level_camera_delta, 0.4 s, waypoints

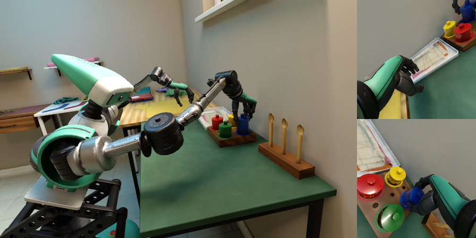R 235 315 848, 0 100 1, 81 0 58, 45, tips 15 17 125, 24 76 125, 6 77 125, -10 43 56, -22 42 51. L 8 287 1138, 18 98 2, -98 18 -11, 41, tips 14 -19 124, 21 -75 125, 4 -75 126, -13 -75 122, -28 -77 109. Base. Camera 1189, -4 31 95, 99 11 0

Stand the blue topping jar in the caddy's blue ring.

R500510500500500500486t501521496i499489498m500490497r500499500l500500500 L500500500500500500501t500500500i500500500m500501500r500500500l500501500 B500500500
